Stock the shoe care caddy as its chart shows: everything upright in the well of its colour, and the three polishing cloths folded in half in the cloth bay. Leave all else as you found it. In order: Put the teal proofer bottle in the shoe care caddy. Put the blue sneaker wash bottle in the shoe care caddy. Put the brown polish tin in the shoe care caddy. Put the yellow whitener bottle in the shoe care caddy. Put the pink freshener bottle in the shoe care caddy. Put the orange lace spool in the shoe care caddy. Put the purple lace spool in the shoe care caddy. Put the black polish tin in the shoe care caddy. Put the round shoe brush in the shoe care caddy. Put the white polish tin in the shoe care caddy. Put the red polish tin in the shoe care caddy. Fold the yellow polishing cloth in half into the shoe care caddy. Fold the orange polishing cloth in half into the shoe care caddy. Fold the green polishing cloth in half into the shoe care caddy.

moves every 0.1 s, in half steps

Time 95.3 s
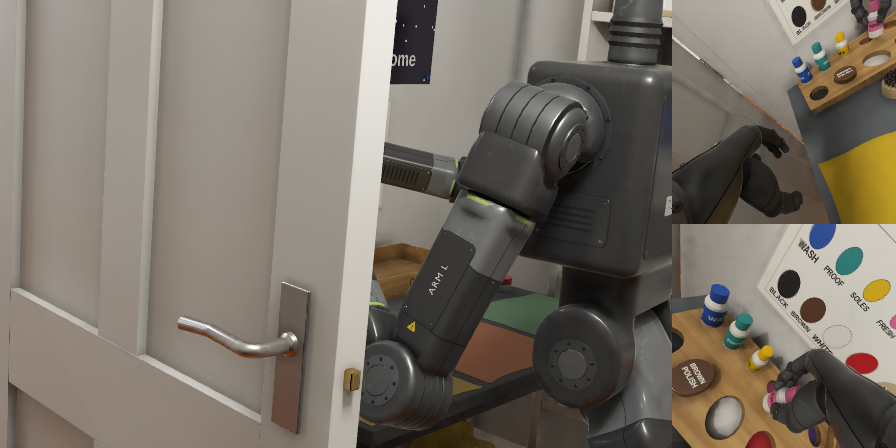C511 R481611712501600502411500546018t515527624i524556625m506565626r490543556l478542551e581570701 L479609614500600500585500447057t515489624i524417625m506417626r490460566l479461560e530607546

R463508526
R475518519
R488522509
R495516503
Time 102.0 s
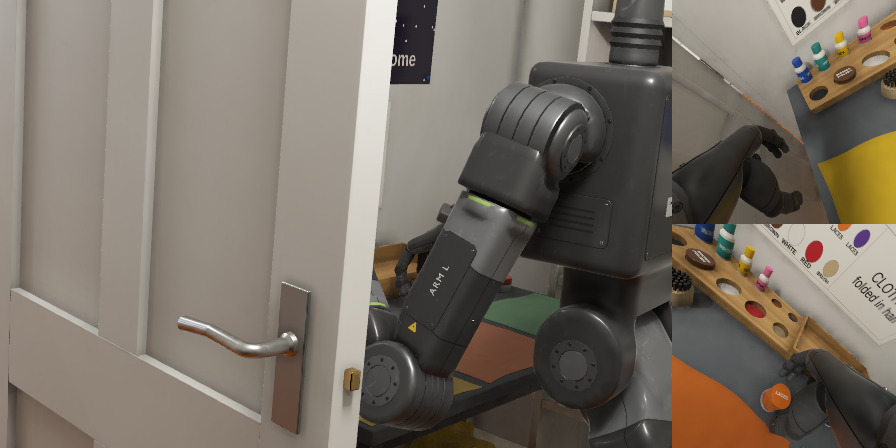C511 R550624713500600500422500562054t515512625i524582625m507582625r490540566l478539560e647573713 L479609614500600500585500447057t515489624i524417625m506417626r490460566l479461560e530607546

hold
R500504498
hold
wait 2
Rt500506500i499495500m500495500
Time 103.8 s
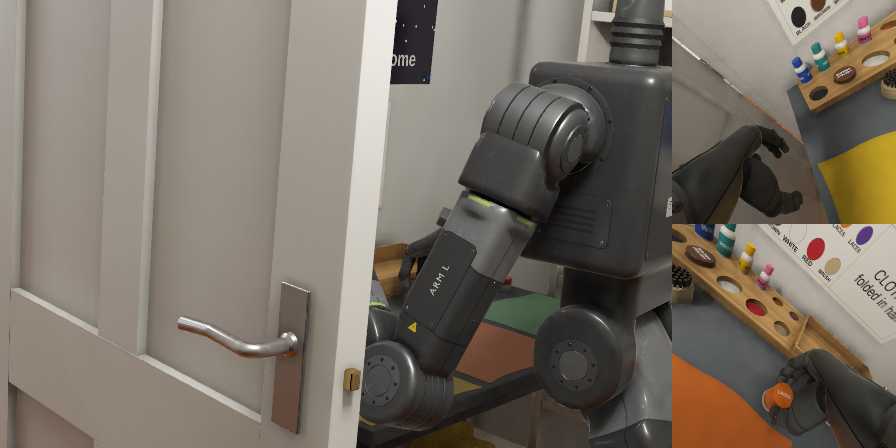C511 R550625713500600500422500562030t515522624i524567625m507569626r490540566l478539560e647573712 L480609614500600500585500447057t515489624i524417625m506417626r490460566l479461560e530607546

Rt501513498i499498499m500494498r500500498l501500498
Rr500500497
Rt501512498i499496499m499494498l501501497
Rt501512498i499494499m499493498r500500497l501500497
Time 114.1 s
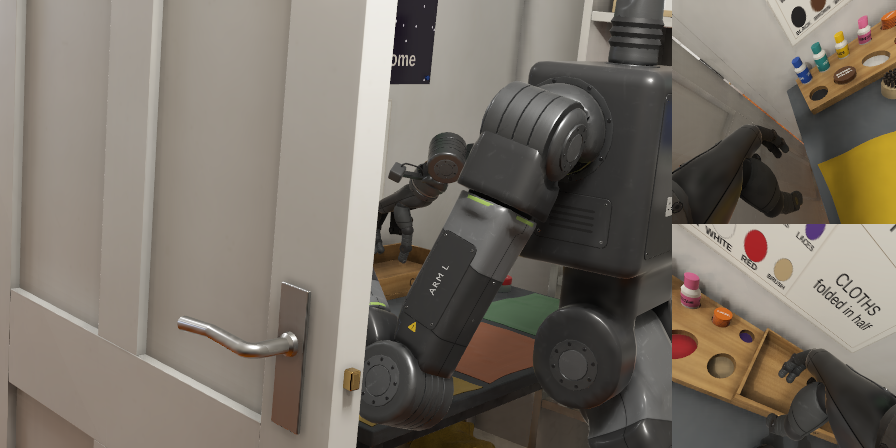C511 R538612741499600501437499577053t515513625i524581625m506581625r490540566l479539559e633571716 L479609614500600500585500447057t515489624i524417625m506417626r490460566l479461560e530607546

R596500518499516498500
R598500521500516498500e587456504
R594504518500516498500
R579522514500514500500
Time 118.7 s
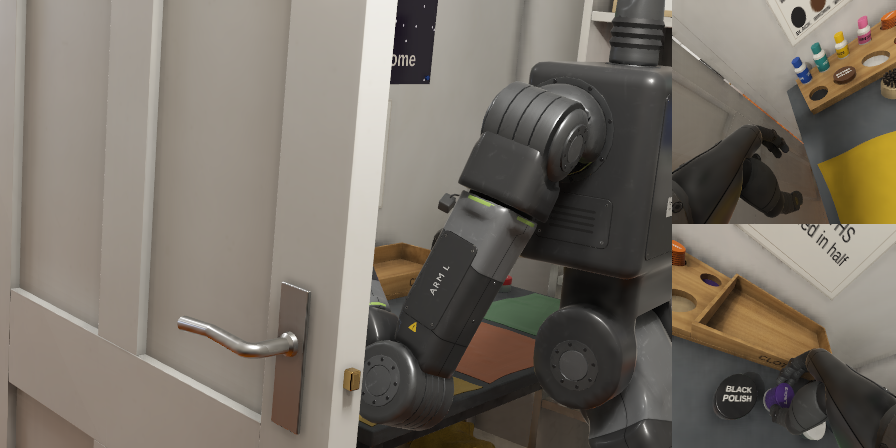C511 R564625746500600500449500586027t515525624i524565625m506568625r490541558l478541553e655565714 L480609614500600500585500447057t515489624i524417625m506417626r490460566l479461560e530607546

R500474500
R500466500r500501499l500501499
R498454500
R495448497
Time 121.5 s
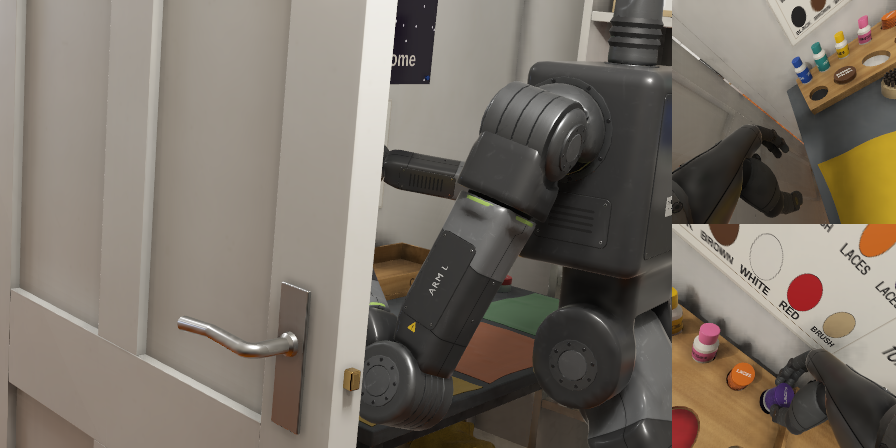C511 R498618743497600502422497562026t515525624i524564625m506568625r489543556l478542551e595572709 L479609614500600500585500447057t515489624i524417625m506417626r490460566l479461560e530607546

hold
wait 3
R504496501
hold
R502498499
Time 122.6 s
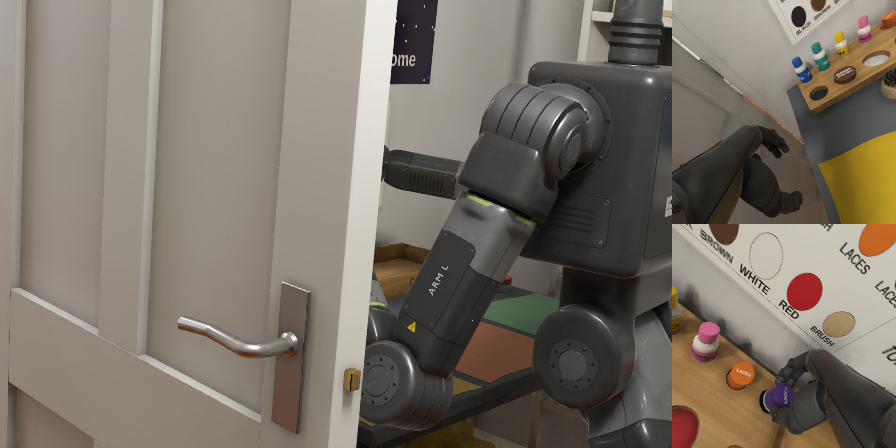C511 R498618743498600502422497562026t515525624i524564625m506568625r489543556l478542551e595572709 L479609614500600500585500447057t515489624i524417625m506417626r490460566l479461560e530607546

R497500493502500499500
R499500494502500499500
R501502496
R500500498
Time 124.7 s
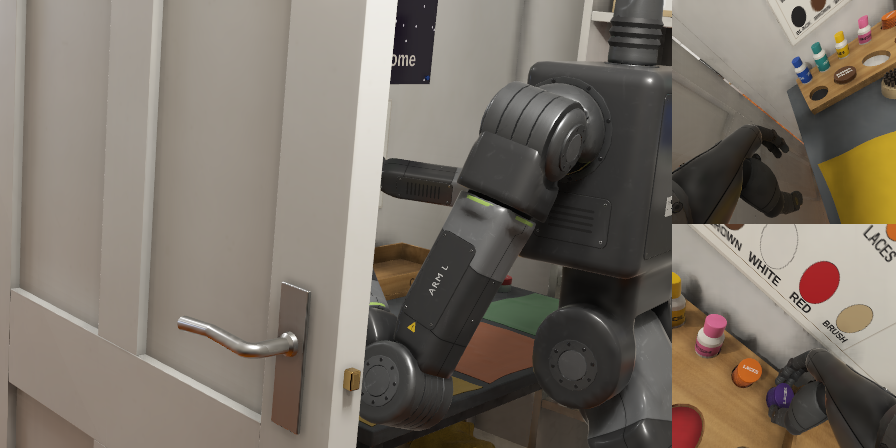C511 R497623742499600503422497562029t516523625i525566625m506569626r489543556l478542551e594574707 L479609614500600500585500447057t515489624i524417625m506417626r490460566l479461560e530607546

Rt500498500i500503500m500503500
Rt500498500i500503500m500503500
Rt499493500i500510500m500508500r500498503l501499503
Rt499491500i500512500m500509500r500499503l500499503
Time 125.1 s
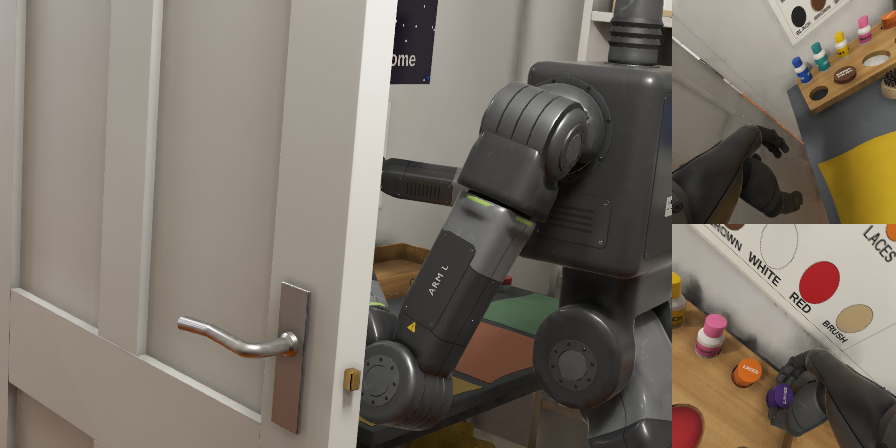C511 R497623742499600503422497562039t516519625i525573626m506575626r489542558l478541552e594574707 L479609614500600500585500447057t515489624i524417625m506417626r490460566l479461560e530607546

Ri499510500r501498506l501498506
Rl500499503
hold
Rr500500502l500500502
Rr500500502l500500503
Rl501500502
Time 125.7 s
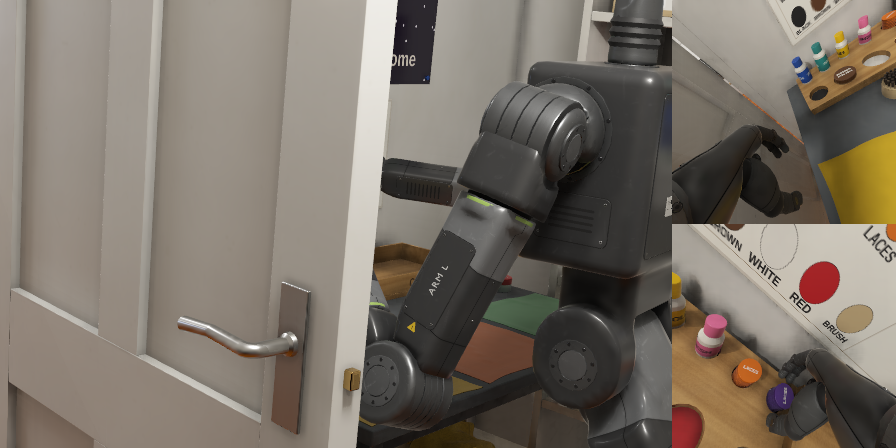C511 R497623742499600503422497562052t515513624i524580626m506580626r490541564l478539558e594574707 L479609614500600500585500447057t515489624i524417625m506417626r490460566l479461560e530607546

Rr500500502l501500502
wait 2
R502488499t500495500i500506500m500505500r500499501
R502478499t500490500i500511500m500510500
R502462499
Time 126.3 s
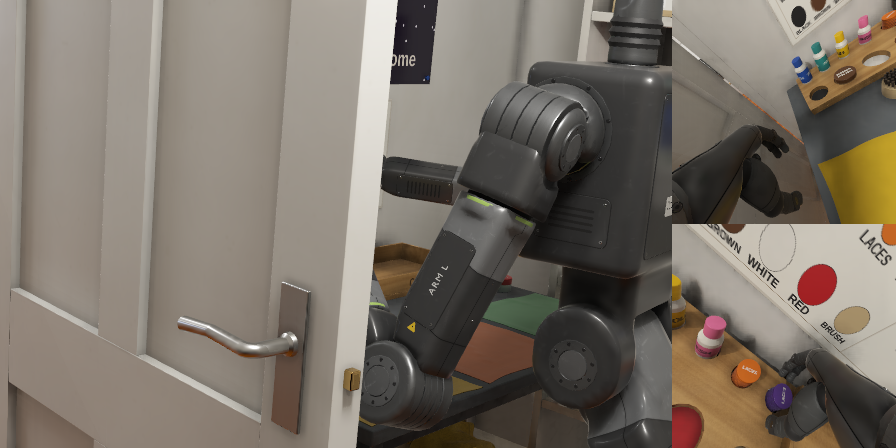C511 R497621742499600503422497562060t515509625i524585626m506585626r490540566l479539559e594573708 L479609614500600500585500447057t515489624i524417625m506417626r490460566l479461560e530607546

R505454497e505480515
R524450495500502500500
R549458491
R577474487499504498500
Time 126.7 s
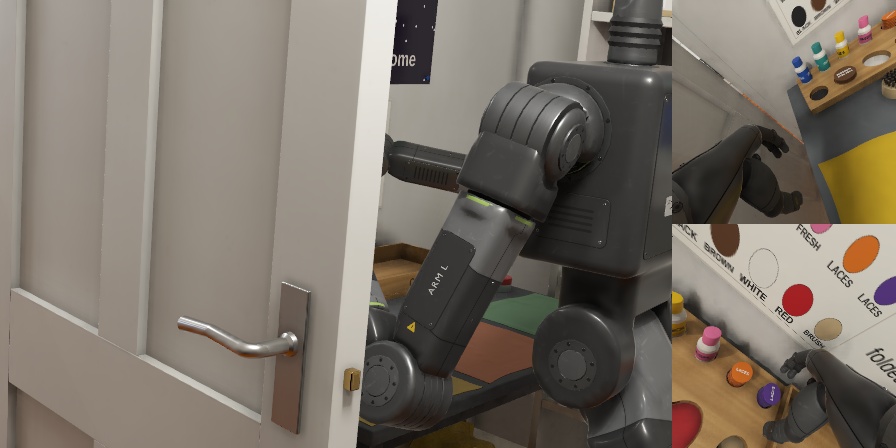C511 R501613742499600503422497563072t515503624i524591626m506590626r490540566l479539559e599571711 L479609614500600500585500447057t515489624i524417625m506417626r490460566l479461560e530607546

R594488485499504498500
R600498484498506500500
R601502482498506500500
R601502482496506499500
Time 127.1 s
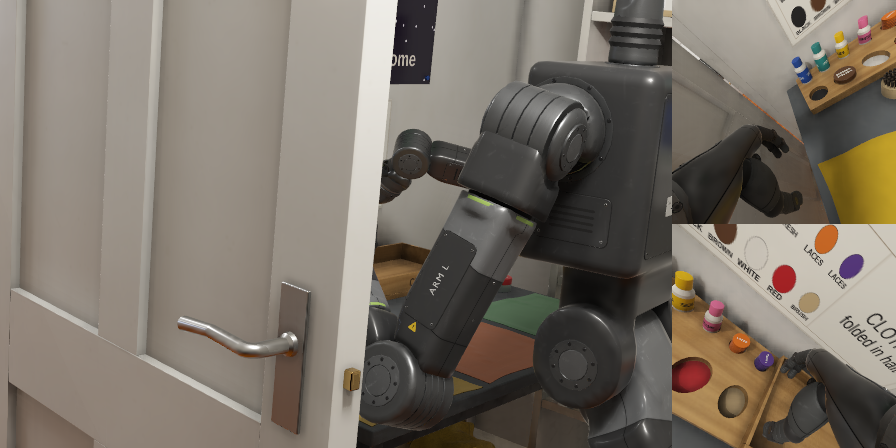C511 R520611739499600503425497566072t515503624i524591626m506590626r490540566l479539559e617573715 L479609614500600500585500447057t515489624i524417625m506417626r490460566l479461560e530607546

R603500481
R603500481496504499500
R603500481499506498500
R601504482499506498500e598464504
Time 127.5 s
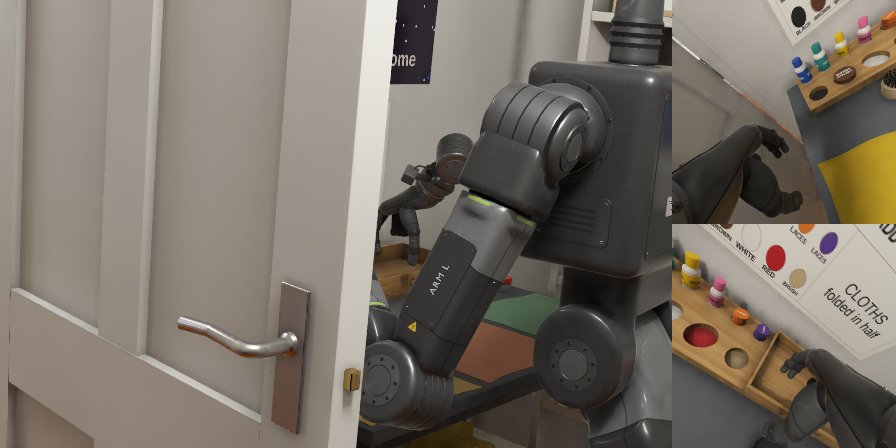C511 R539612735499600501427499568072t515503624i524591626m506590626r490540566l479539559e637570716 L479609614500600500585500447057t515489624i524417625m506417626r490460566l479461560e530607546

R596512483499506498500e594458501
R573534486
R547554491498502500500
R522562495
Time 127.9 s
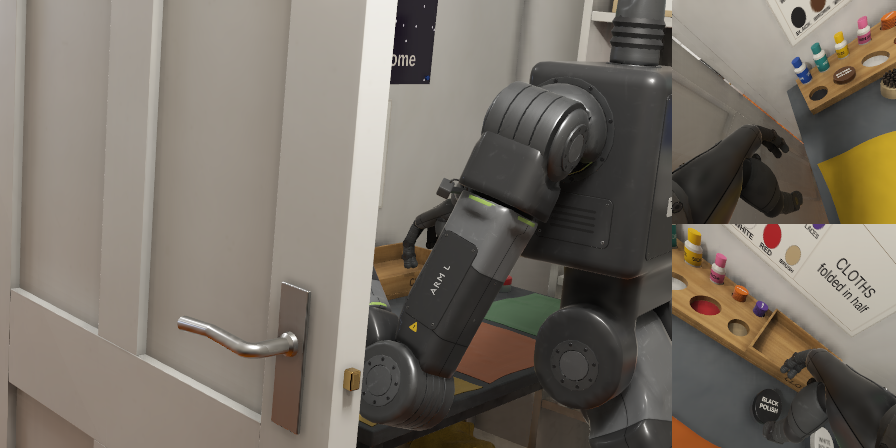C511 R554618732500600500429500570072t515503624i524591626m506590626r490540566l479539559e651565715 L480609614500600500585500447057t515489624i524417625m506417626r490460566l479461560e530607546

R506556499
R499540498
R499528498
hold
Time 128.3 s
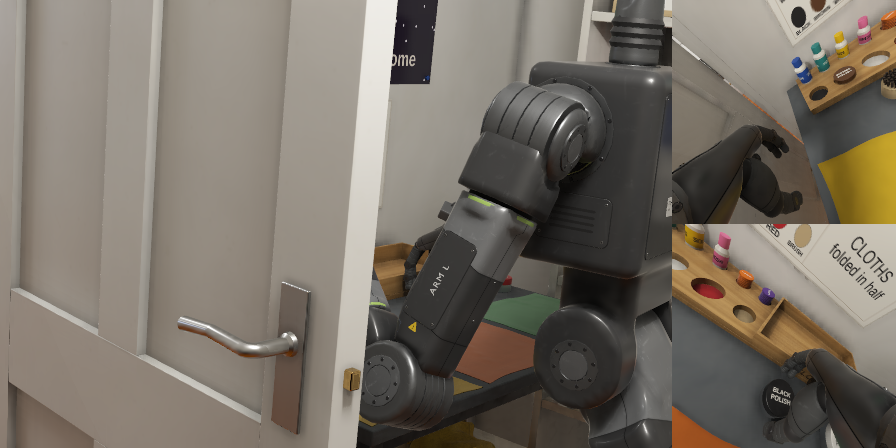C511 R555627732500600500429500570072t515503624i524591626m506590626r490540566l479539559e652568714 L479609614500600500585500447057t515489624i524417625m506417626r490460566l479461560e530607546

R500504498
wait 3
R498498500
R496498499
hold
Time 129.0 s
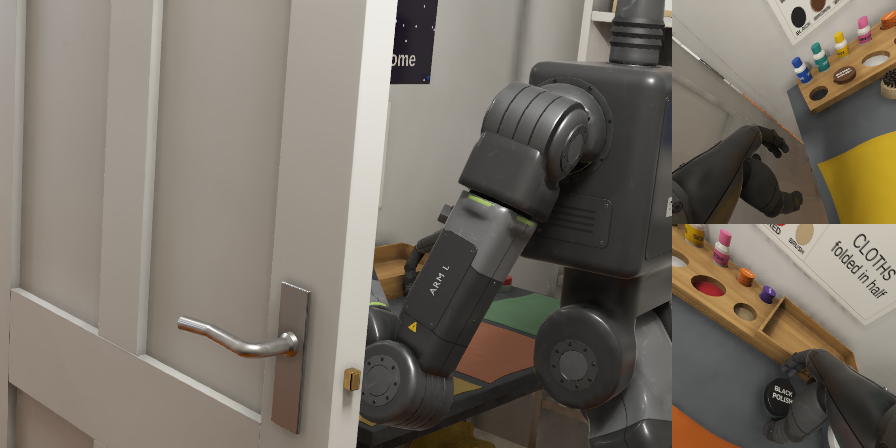C511 R555627732500600500429500570072t515503624i524591626m506590626r490540566l479539559e651569713 L480609614500600500585500447057t515489624i524417625m506417626r490460566l479461560e530607546

hold
hold
Rt500505500i500496500m500495500
hold
Ri500496500
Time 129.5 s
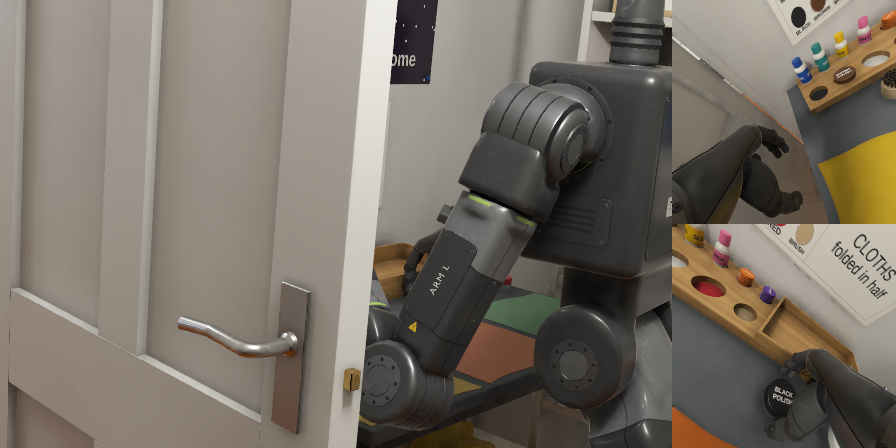C511 R555627732500600500429500570065t515507624i524587626m506586626r490540566l479539559e651569714 L480609614500600500585500447057t515489624i524417625m506417626r490460566l479461560e530607546

Rt500504500i500495500m500495500
Rt500504500m500495500
Rt500504500i500495500m500495500
Rt500504500i500495500m500494500
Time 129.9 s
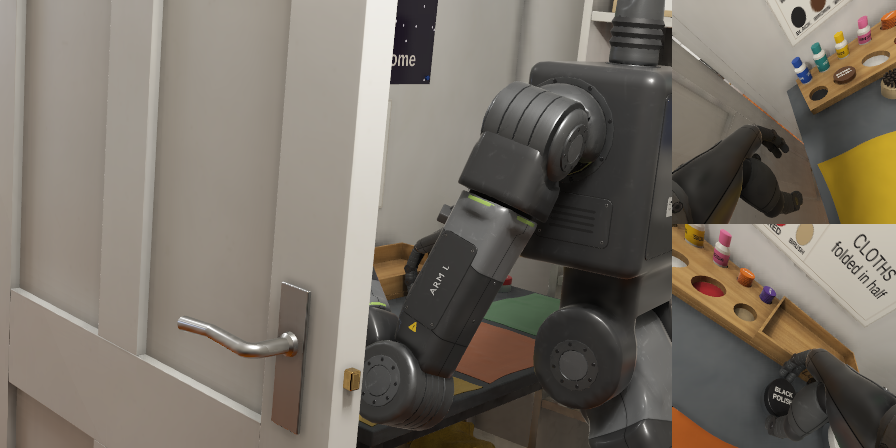C511 R555627732500600500429500570055t515511624i524582626m506581626r490540566l479539559e651569714 L480609614500600500585500447057t515489624i524417625m506417626r490460566l479461560e530607546

Rt500504500i500495500m500494500
Rt500504500i500495500m500494500
Rt500504500i500495500m500499500
Rt500499500i500495500m500500499
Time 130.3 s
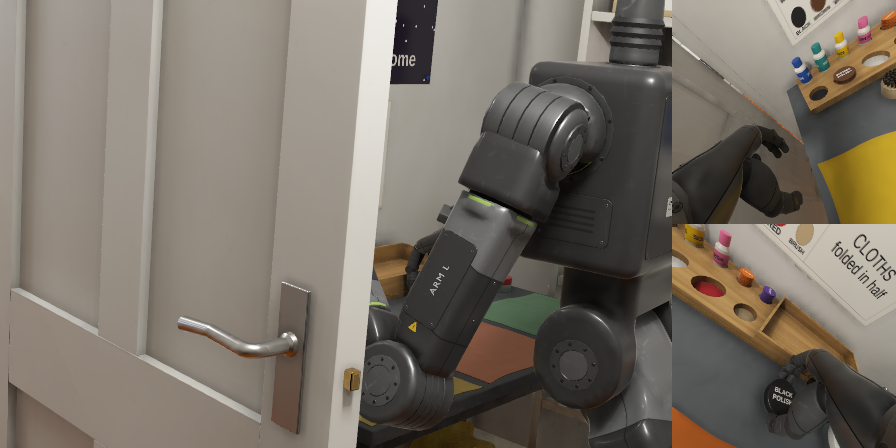C511 R555627732500600500429500570049t515513625i524576626m506578626r490540566l479539559e651569714 L480609614500600500585500447057t515489624i524417625m506417626r490460566l479461560e530607546

Ri500495500
Rt500503500i500499500m500496499
Rt500512499i500497499m500494499r500501498l500500499
Rt501519497i499494498m500491498r500500497l500500497
Rt501520497i499492499m500491498
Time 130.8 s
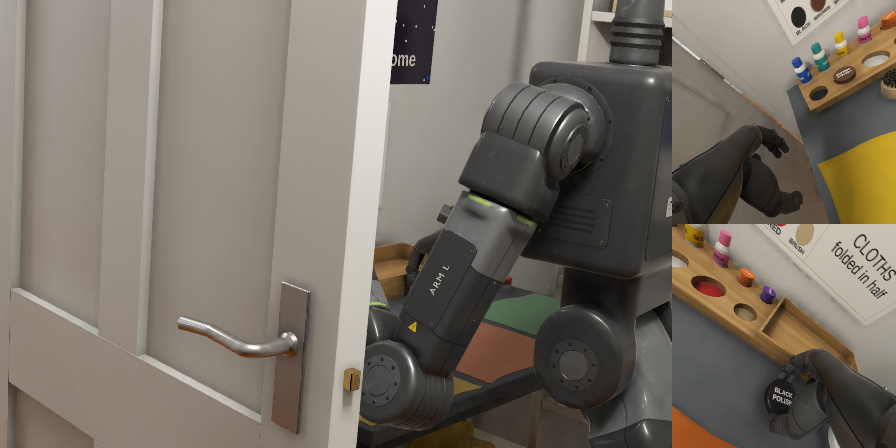C511 R555627732500600500429500570046t515514624i524574625m506576625r490540564l479539558e651569714 L480609614500600500585500447057t515489624i524417625m506417626r490460566l479461560e530607546

Rm500490498r500500497
Ri499491499r500500497l501501498
Rl501501498
Rr500500497l501501498
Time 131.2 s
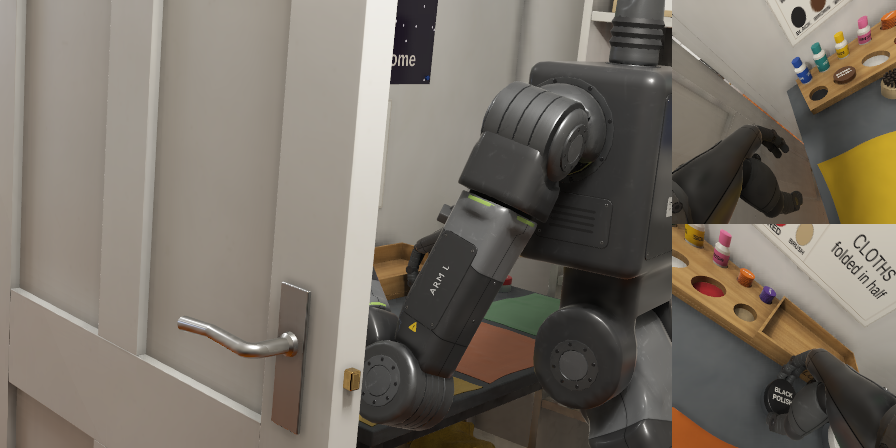C511 R555627732500600500429500570045t515515624i524574626m506576625r491540560l479540554e651569714 L480609614500600500585500447057t515489624i524417625m506417626r490460566l479461560e530607546

Rl500500498
Rr500500497l500500498
R498492500
R498484500r499501498l500501498
R498472500
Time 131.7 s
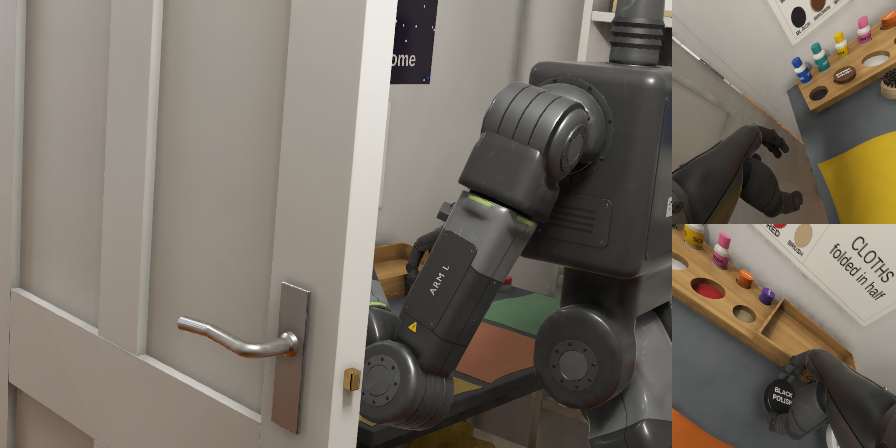C511 R555626732500600500429500570045t515515624i524574626m506576625r490540557l479541552e651568714 L480609614500600500585500447057t515489624i524417625m506417626r490460566l479461560e530607546

R500464498
R499454496r500501499l500501499
R491448494
R474450481500496500500
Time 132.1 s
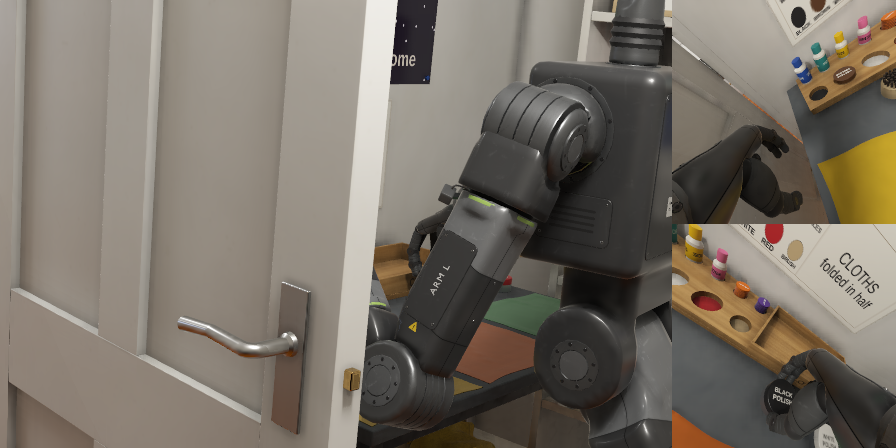C511 R554617732500600500429500570045t515515624i524574626m506576625r490541556l478542551e651566715 L480609614500600500585500447057t515489624i524417625m506417626r490460566l479461560e530607546

R456462469500490500500r500502499
R439480455500486500500
R429490451500486500500
R426498448500486500500
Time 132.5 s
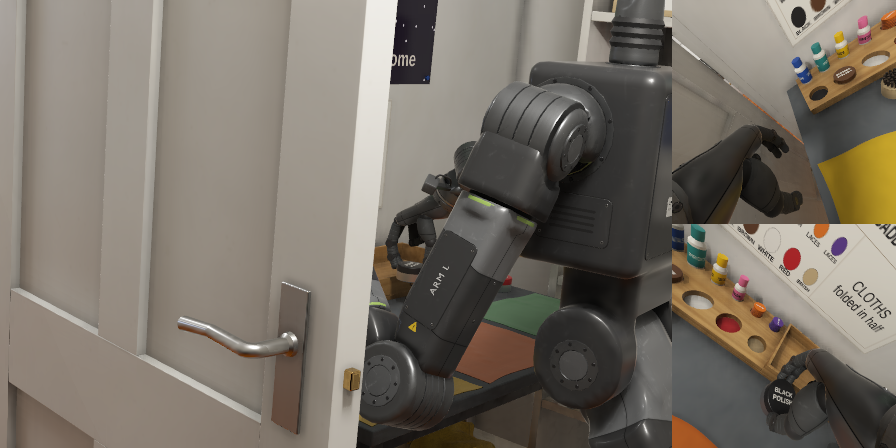C511 R542614724500600500423500564045t515515624i524574626m506576625r490543556l478542551e642570715 L479609614500600500585500447057t515489624i524417625m506417626r490460566l479461560e530607546

R426498448500486500500e428528493
R428498448500486500500e428524493
R428496448500486500500e428522491
R428498446500486500500e427522485
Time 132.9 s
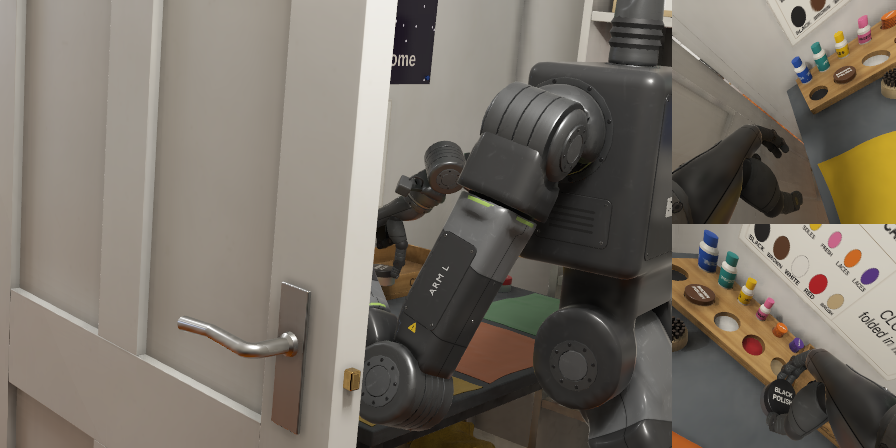C511 R528614714500600500417500556045t515515624i524574626m506576625r490543556l478542551e628576714 L479609614500600500585500447057t515489624i524417625m506417626r490460566l479461560e530608546

R428496448500486502500e428518483
R428498448501486502500e428514481
R428500448501486502500
R426498446502486500500
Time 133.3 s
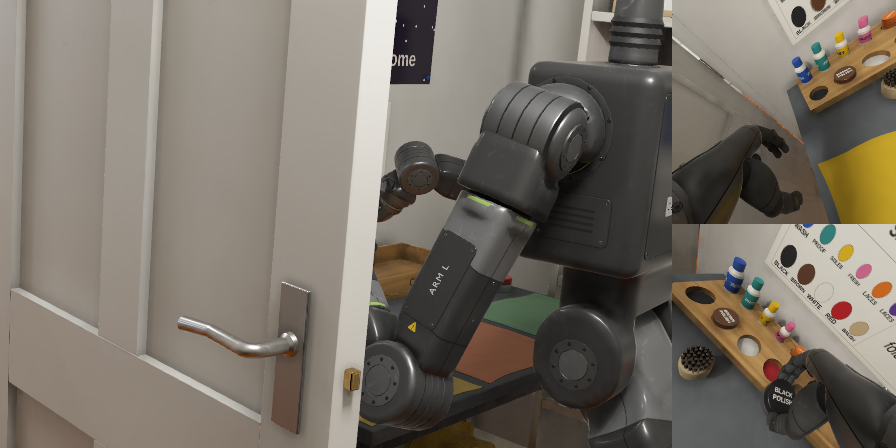C511 R514614704499600500412499548045t515515624i524574626m506576625r490543556l478542551e614579710 L479609614500600500585500447057t515489624i524417625m506417626r490460566l479461560e530607546

R428498446500486500500
R428496448500486502500
R429496451500486502500
R430498449500486502500
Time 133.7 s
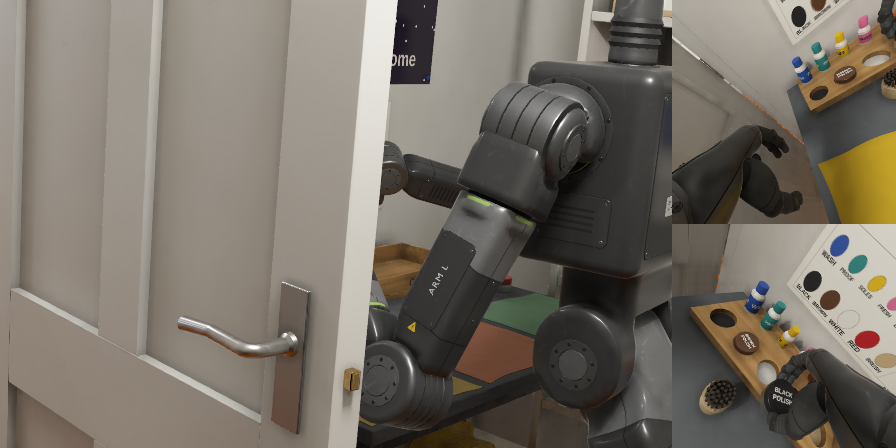C511 R499614694500600500408500539045t515515624i524574626m506576626r490543556l478542551e599580705 L479609614500600500585500447057t515489624i524417625m506417626r490460566l479461560e530607546

R430498449500486502500
R430496449500486502500
R428496448502486500500
R430498447502486500500e432482464
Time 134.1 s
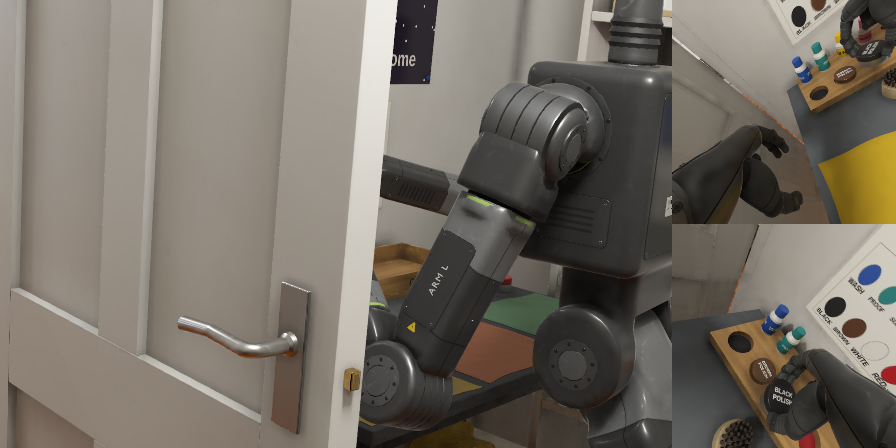C511 R485614685499600500405499530045t515515624i524574626m506576626r490543556l478542551e586579698 L479609614500600500585500447057t515489624i524417625m506417626r490460566l479461560e530607546

R428498446500486502500
R430496449500486502500
R430496449500486502500
R433496452501486502500
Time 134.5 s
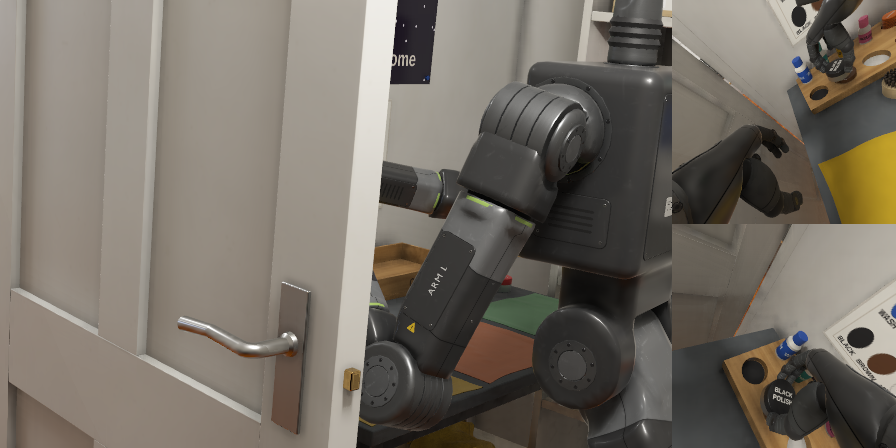C511 R471614675499600500402499521045t515515624i524574626m506576626r490543556l478542551e573574690 L479609614500600500585500447057t515489624i524417625m506417626r490460566l479461560e530607546

R439498455500488502500
R446502459500488502500e452468458
R456508467500490502500e458464468
R470516479e472470481
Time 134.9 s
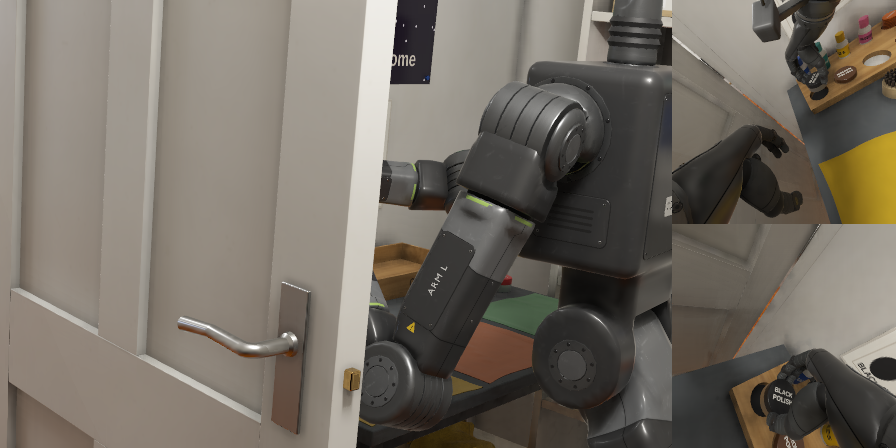C511 R460615667499600500401499514045t515515624i524574626m506576626r490543556l478542551e563568681 L479609614500600500585500447057t515489624i524417625m506417626r490460566l479461560e530607546

R484524488e482482488
R497524497e493492494
R500518500e497494497
hold
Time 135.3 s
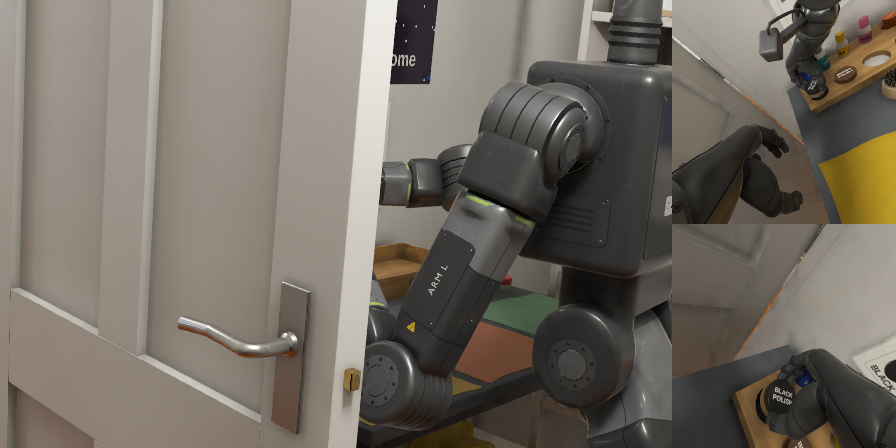C511 R459620666499600500401499514045t515515624i524574626m506576626r490543556l478542551e561566680 L479609614500600500585500447057t515489624i524417625m506417626r490460566l479461560e530607546

hold
hold
R504498501t502518497m500489497
hold
hold
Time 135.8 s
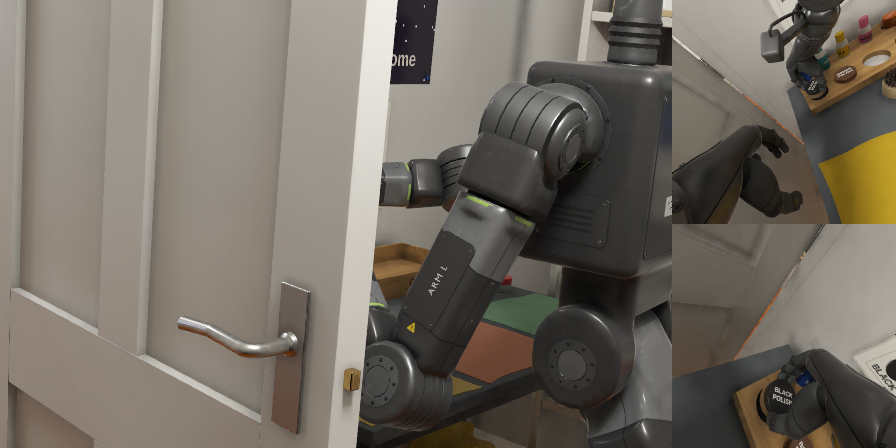C511 R459620666498600500401499514045t516514624i524574626m506576625r490543556l478542551e561566680 L479609614500600500585500447057t515489624i524417625m506417626r490460566l479461560e530607546

R506498499
R508498500501498502500e503494513
R510500500e504492517
R508498502e503490515
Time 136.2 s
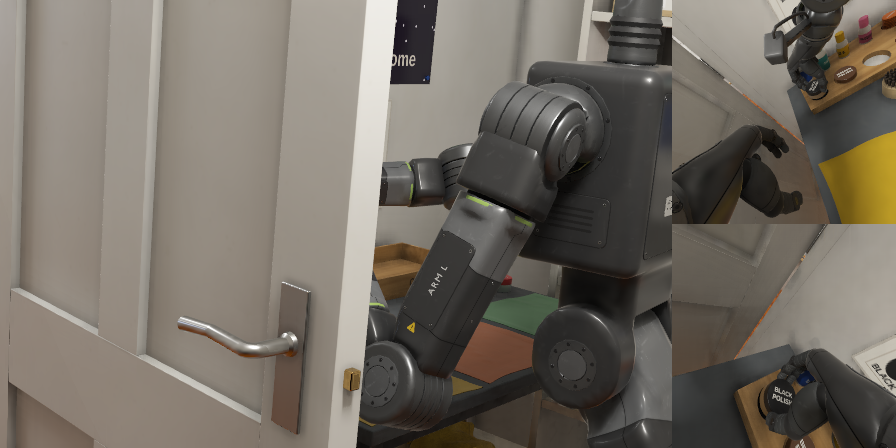C511 R460621666497600500401497513045t516514624i524574626m507576625r490543556l478542551e562565682 L479609614500600500585500447057t515489624i524417625m506417626r490460566l479461560e530607546

R506502499e499492506
R502502500e497490503
R502504500e496492501
R504506501e498494501
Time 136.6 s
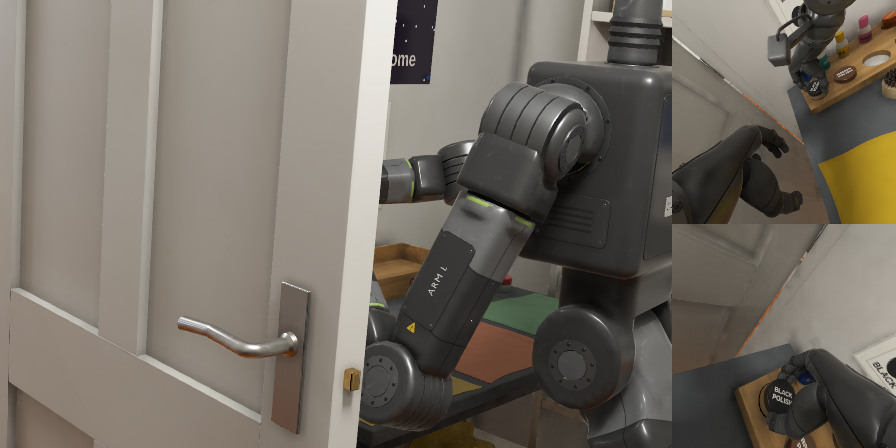C511 R460622666497600500401497513045t516514624i524574626m507576625r490543556l478542551e561564683 L479609614500600500585500447057t515489624i524417625m506417626r490460566l479461560e530607546

R504508501e498494500
R504510501e496494499
R502510500e496494499
R502506499e496496499
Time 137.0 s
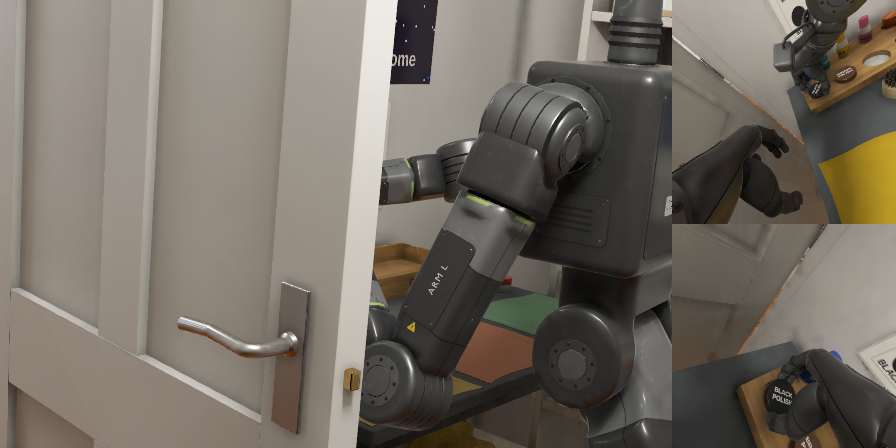C511 R460624666498600500401498513045t516514624i524574626m507576625r490543556l478542551e561563683 L479609614500600500585500447057t515489624i524417625m506417626r490460566l479461560e530607546

hold
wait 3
Rt500518497
R505498503
hold
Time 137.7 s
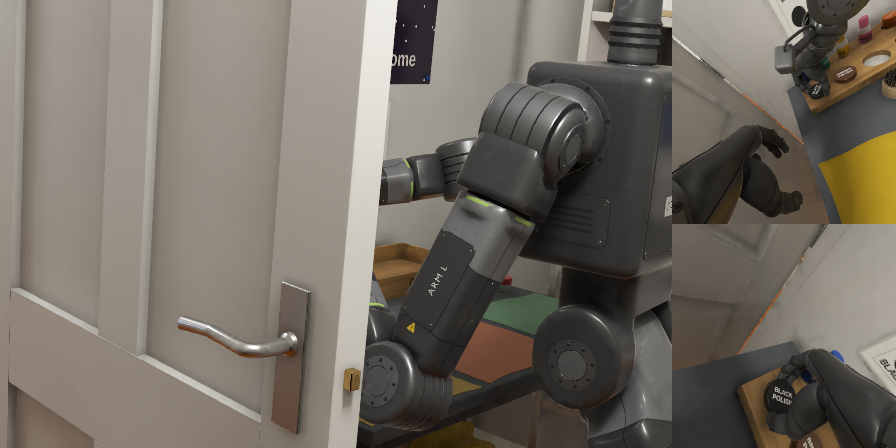C511 R460625666497600500401497513045t516514624i524574626m507576625r490543556l478542551e561562683 L479609614500600500585500447057t515489624i524417625m506417626r490460566l479461560e530607546

hold
hold
Rt500515498i499494499m500491498
Rt500506499i500498499m500497499
Rt500499500i500501500m500501500
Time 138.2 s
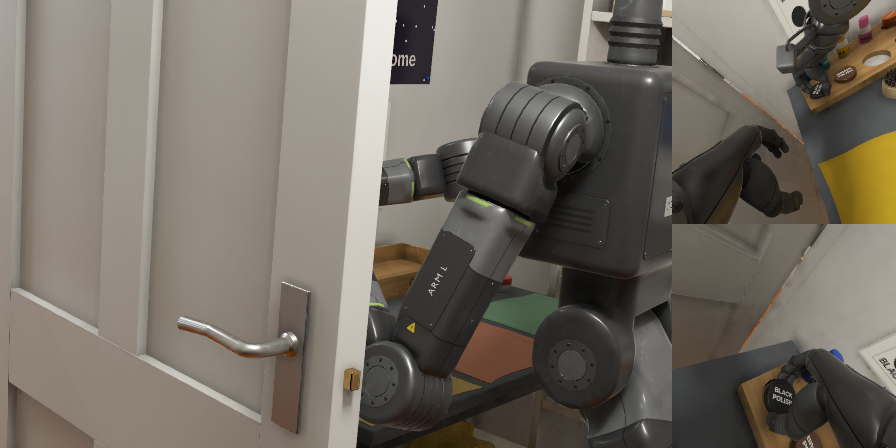C511 R460625666498600500401498513046t515514624i524574625m507576626r490543556l478542551e561562683 L479609614500600500585500447057t515489624i524417625m506417626r490460566l479461560e530607546

Rt500499500i500501500
Rt500498500i500502500m500502500
Rt500498500i500502500m500502500
Rt500495500i500506500m500506500r500499501l500500501
